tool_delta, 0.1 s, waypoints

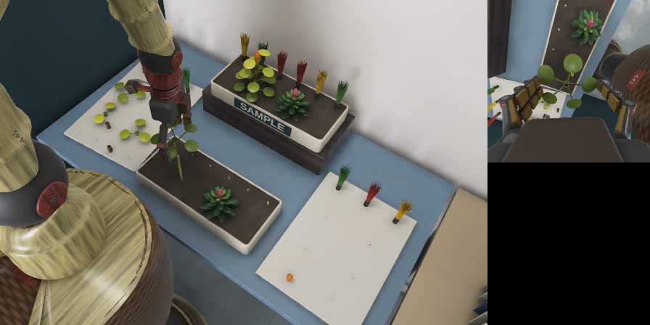R -143 827 644, 0 100 1, -21 1 -98, 114. Base. Camera 1053, 3 82 58, 100 -3 0

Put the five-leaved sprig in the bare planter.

R505509500499501499496 B500501500
